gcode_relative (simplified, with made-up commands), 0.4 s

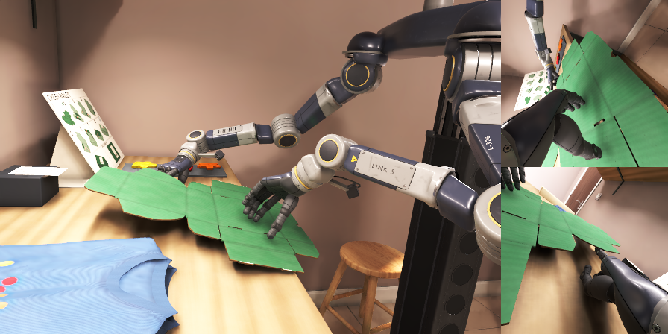R 618 -267 -19, 22 36 -91, 48 77 42, 1, tips 33 79 93, 28 150 88, 5 40 64, -10 38 59, -22 37 54. L 414 48 26, 53 8 -85, -12 99 2, 88, tips 15 5 124, 21 -99 125, 4 -99 125, -12 -99 122, -28 -99 105. Base. Camera 618 763 331, -22 -95 -23, -98 21 7

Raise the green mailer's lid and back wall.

T1 G91 G1 X-0.5 Y0.2 Z0.5 A0.0 B0.0 C0.0 S1.4
T1 M100 (index) -0.6 -3.8 6.7
T2 G91 G1 X5.3 Y-0.1 Z-14.9 A0.4 B-1.9 C-0.2 S87.9
